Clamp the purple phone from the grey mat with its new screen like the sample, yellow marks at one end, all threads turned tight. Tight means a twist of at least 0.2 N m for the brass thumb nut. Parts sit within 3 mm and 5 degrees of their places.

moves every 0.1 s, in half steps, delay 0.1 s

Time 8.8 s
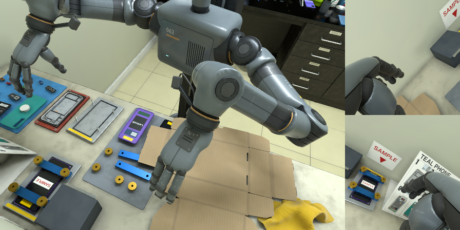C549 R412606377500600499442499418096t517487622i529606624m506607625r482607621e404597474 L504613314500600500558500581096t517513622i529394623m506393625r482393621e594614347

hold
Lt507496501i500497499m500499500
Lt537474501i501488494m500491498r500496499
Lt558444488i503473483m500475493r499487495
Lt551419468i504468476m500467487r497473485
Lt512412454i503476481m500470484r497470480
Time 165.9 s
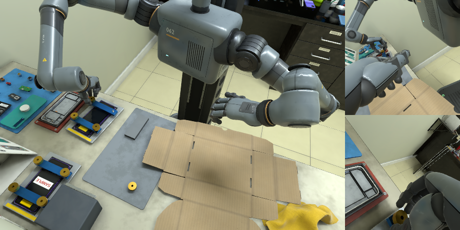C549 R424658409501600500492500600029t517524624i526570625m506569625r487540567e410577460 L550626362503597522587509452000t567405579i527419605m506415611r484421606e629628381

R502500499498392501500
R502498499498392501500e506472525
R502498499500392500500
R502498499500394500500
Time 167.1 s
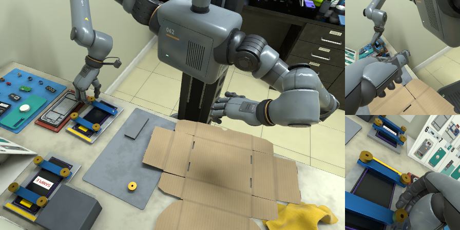C549 R425658409500600501446500416021t517529624i525565625m506566625r487540567e417578510 L550626362502597522587509452000t567405579i527419605m506415611r484421606e629628381

R497500500499470498500t501507497i500496498m500496498r500500499
R498502501499508498500t501515495i499492497m500493497r500500497
R497502500500548500500i499493498m500494497
R497502500500574500500m500494498r500500497
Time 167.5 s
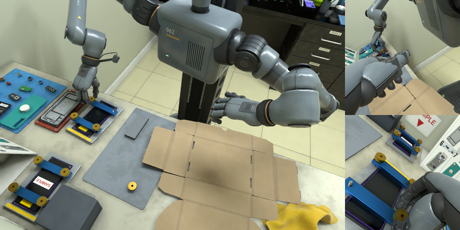C549 R425658409500600500444500417018t517531623i525564624m506565624r487540564e417578510 L550626362502597522587509452000t567405579i527419605m506415611r484421606e629628381

R496502498500590500500i499493498m500493497r500500497e470460401
R496500498501604502500t501516495i499492498m500492497r500500497
R494500499501614502500t501518494m500491497r500500497
R494502499501618502500t501519494i499492498r500500497
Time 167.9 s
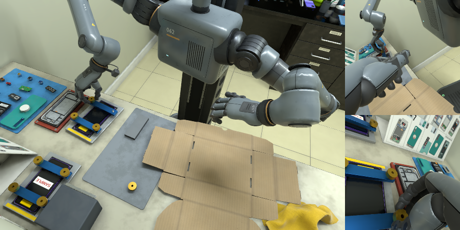C549 R425658409500600500406500467017t517530623i525563624m506565624r487540561e412572492 L550626362502597522587509452000t567405579i527419605m506415611r484421606e629628381

R496500501503620500500t502520493e499496380
R495500504503620500500r500501498
R495502504501618502500
R496502505500618500500e500524453
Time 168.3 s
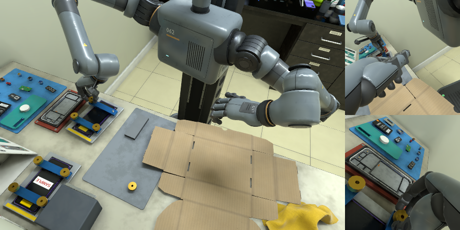C549 R424658409499600500422500562017t516530623i525563624m506565624r487541558e411572463 L550626361502597522587509452000t567405579i527419605m506415611r484421606e629628381

R496502505502618499500r500501499
R498502507502618499500
R499502506499618498500
R499502506499618498500e488522524
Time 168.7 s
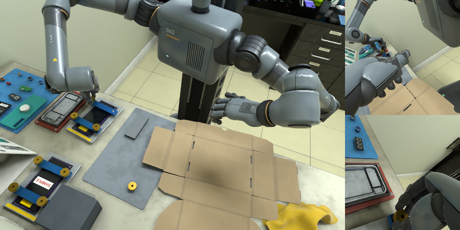C549 R424659409499600500487500599017t516530623i525563624m506565624r487542557e410577459 L550626361502597522587509452000t567405579i527419605m506415611r484421606e629628381

R499502506499618498500
R501502504499618498500
R501502504499620498500
R501500504499620498500
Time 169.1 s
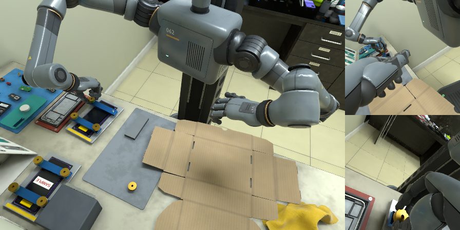C549 R424659410499600500569501573017t516530623i525563624m506565624r487542557e407581467 L550626362502597522587509452000t567405579i527419605m506415611r484421606e629628381

R502500503499620498500
R502502503499620498500
R504500502498618501500
R503500500498620501500
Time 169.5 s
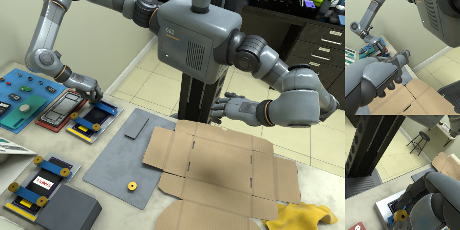C549 R424659410499600501598501481017t516530623i525562624m506565624r487542557e408583491 L550626362502597523587509452000t567405579i527419605m506415611r484421606e629628381

R502500499498620501500t502510498i500496499m500496499
R502500499498620501500t501500500i500499500m500499500
R502500499497594500500t500499500i500501500m500501500
R499500498496544498500t500499500i500502500m500502500
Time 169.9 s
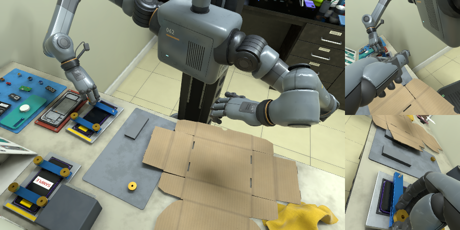C549 R425659410500600501554501416020t516528623i525563624m506566625r487542557e415582510 L550626362502597522587509452000t567405579i527419605m506415611r484421606e629628381

R496500498497512500500t500499500i500503500m500502500
Rt500498500i500504500m500502500
Rt500497500m500502500
R500500500500496500500m500501500
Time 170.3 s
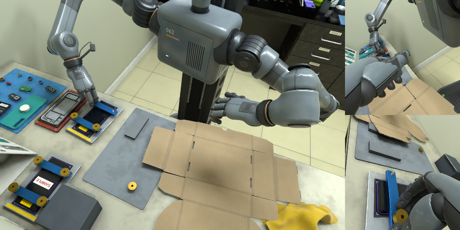C549 R425659410500600500549500413024t516527623i525566624m506568625r487542557e416582511 L550626362503597522587509452000t567405579i527419605m506415611r484421606e629628381

R498500501500456500500i500502500r500499503
R497498502500410500500t501499500i500502500r500499505e469500434
R494500499499388498500r500498506
R496500498499382498500r500499506
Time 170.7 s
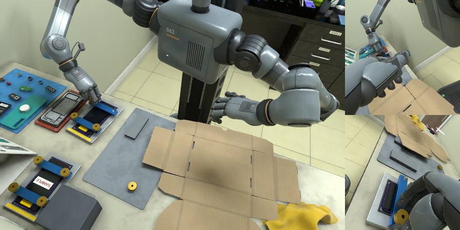C549 R425659410500600500582501443028t516525623i525569624m506569625r487541561e413582504 L550626362502597522587509452000t567405579i527419605m506415611r484421606e629628381

R497500500500382500500e473502396
R497500500500384500500r500500503
R497500500500384500500m500501500
R499500498500382500500e500498408
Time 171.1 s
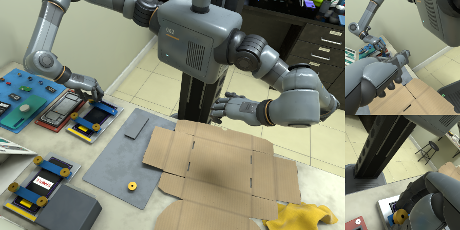C549 R424659410500600499596500528028t517524623i526569624m506569625r487540566e407583483 L550626362502597522587509452000t567405579i527419605m506415611r484421606e629628381

R499500498501382502500
R499500498500382503500
R499498498498382501500e513482446
R499498498501384502500
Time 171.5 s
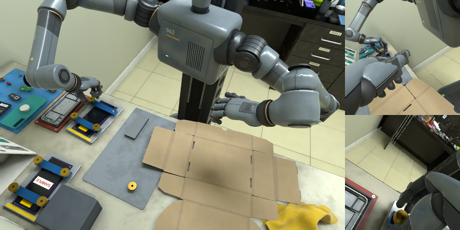C549 R424659410501600499539500592029t517524623i526569624m506570625r487540566e407582466 L550626362502597522587509452000t567405579i527419605m506415611r484421606e629628381

R500500497500382503500
R500500497498382501500
R500498497498382501500e509470509
R502498499498384501500
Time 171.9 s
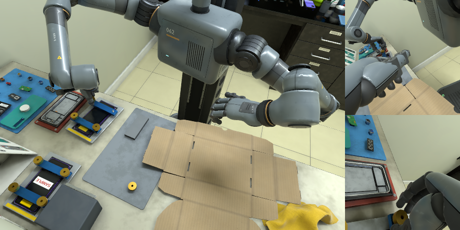C549 R424659409501600500453501588029t517524623i526569624m506570625r487540566e410577461 L550626362502597522587509452000t567405579i527419605m506415611r484421606e629628381

R503498500500384500500
R503500500500384500500e500480564
R501500502499384498500
R501500502499384498500
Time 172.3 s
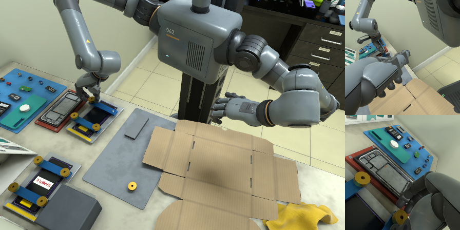C549 R424659409500600500402500518029t517524623i526569624m506570625r487540566e410572470 L550626362502597523587509452000t567405579i527419605m506415611r484421606e629628381

R501500502499384498500
R504500502499386498500t500502500i500499500m500498500
R502500503499398498500t500504500i500496500m500495500
R500500503499412498500t500504500m500495500
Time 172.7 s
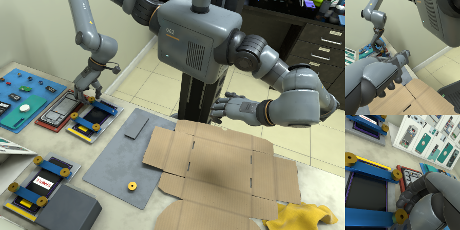C549 R425658409500600501422501437027t517525623i525569624m506569625r487540566e412575498 L550626362502597522587509452000t567405579i527419605m506415611r484421606e629628381

R500500500499424498500t500504500i500496500m500495500
R497500500499454498500t500501500i500496500m500495500
R497500500499490498500t500505498i500497499m500497498r500500499
R500502500499534498500t501514496i500494498m500495497r500500497
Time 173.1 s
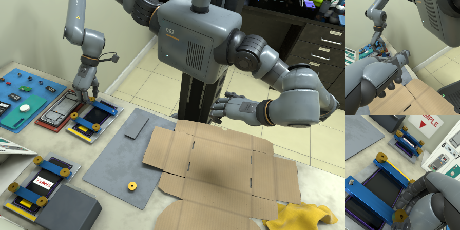C549 R425658409499600501458500409021t517527624i525565625m506564625r487540566e418580513 L550626362502597522587509452000t567405579i527419605m506415611r484421606e629628381

R500502500500566500500t502521493i499492497m500492496
R499500498500582500500t503519494r500500497e471468417
R496500498500600500500i499490498m500491497r500500497
R496500498501614502500r500500497
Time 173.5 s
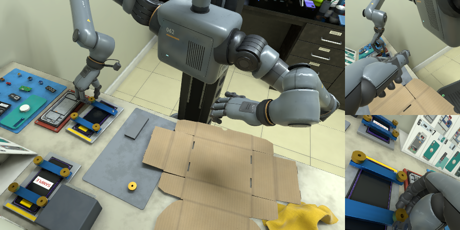C549 R425659409501600500420501441018t516530623i525565624m506564624r487540563e414576503 L550626362502597522587509452000t567405579i527419605m506415611r484421606e629628381

R496500498502618503500i499490497m500492497r500500497
R496500498502618503500i499491497r500500497e495490368
R494500499501620502500
R496500501501620502500
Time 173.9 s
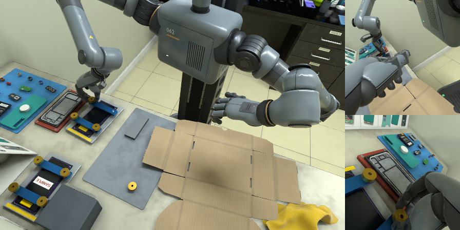C549 R425659409501600499406501535018t516529623i525564624m506563624r487540559e410572469 L550626362502597522587509452000t567405579i527419605m506415611r484421606e629628381

R496500501503618500500t503520494m500493497r500501498e502522439
R496500501503618500500
R497500502501620502500
R495502504501620502500r500502499
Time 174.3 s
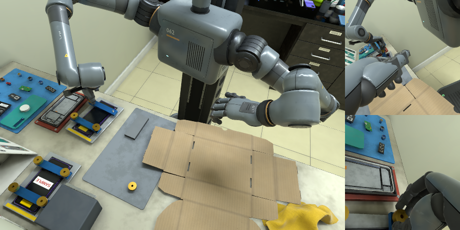C549 R424659409500600499458500591018t516529623i525564624m506563624r487541557e410576461 L550626362502597522587509452000t567405579i527419605m506415611r484421606e629628381

R495502504502618499500e489522513
R496500505502618499500
R496500505500620500500
R498502504500620500500
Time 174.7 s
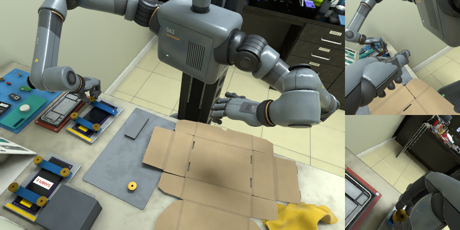C549 R424659409499600500543500590018t515529623i525564624m506563624r486543556e408581463 L550626362502597522587509452000t567405579i527419605m506415611r484421606e629628381

R498500504502620499500
R499500506502620499500e499502583
R501502504500618500500t505519494
R501500504500618500500
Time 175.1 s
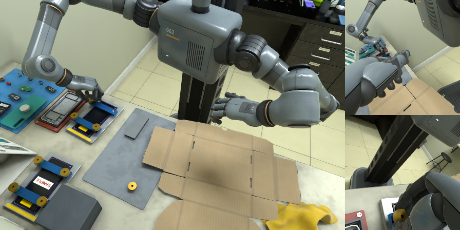C549 R424659410499600500599501512018t516530623i525564624m506563624r486543556e407583484 L550626362502597523587509452000t567405579i527419605m506415611r484421606e629628381

R501500504500620500500
R501500502502620499500t503513496i499493498m500494498
R501500502500620500500t501504499i500498499m500498499
R503500500499608498500t499499500i500501500m500501500
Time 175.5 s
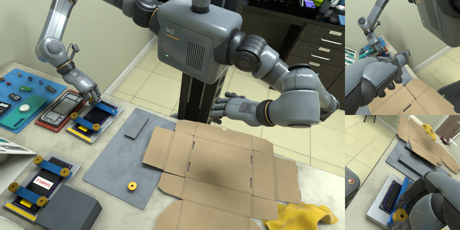C549 R424659410499600501579502439018t517530623i525565624m506564624r486543556e411582500 L550626362502597523587509452000t567405579i527419605m506415611r484421606e629628381

R503500500498564497500t499498500i500501500m500501500
R500500500499522498500t500498500i500502500m500502500
Rt501498500i500502500m500502500
Rt501498500i500502500m500502500
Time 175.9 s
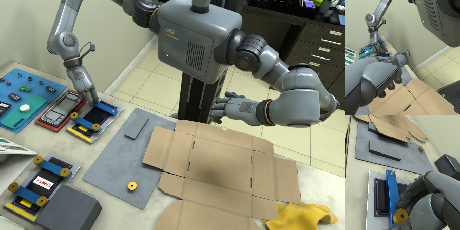C549 R425659410500600500549500413024t516527623i525567624m506566624r486543556e416582511 L550626362503597522587509452000t567405579i527419605m506415611r484421606e629628381

R501498502500490500500
R500500503500446500500m500502500r500499503
R497500500500404500500t500499500i500501500r500498506e466500430
R496500498499386498500r500498506
